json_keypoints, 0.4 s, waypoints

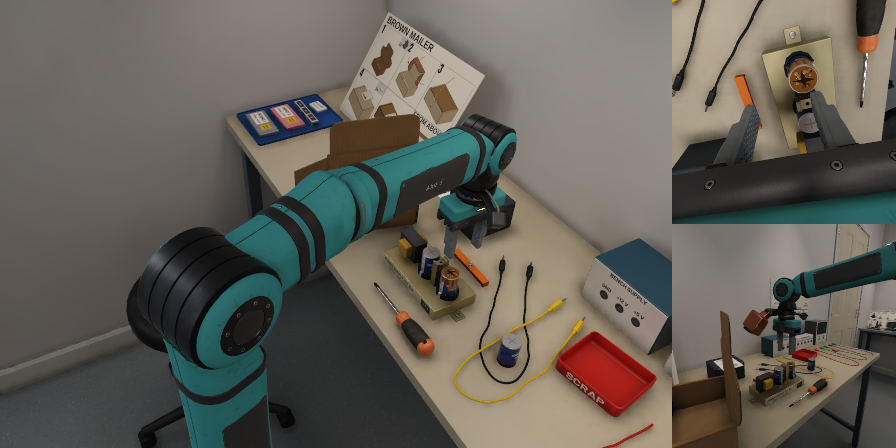R 463 373 937, -1 1 -100, -92 -39 1, 52. Base. Camera 160 -434 1703, 6 76 -65, 100 -8 0
{"arm": {"points": [464.2, 372.5, 1057.1, 495.9, 387.3, 936.8, 429.6, 359.0, 937.4]}, "base": [0.0, 0.0, 0.000]}

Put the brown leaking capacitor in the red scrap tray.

{"arm": {"points": [443.2, 356.9, 1004.5, 476.2, 370.7, 884.4, 409.9, 342.6, 884.5]}}
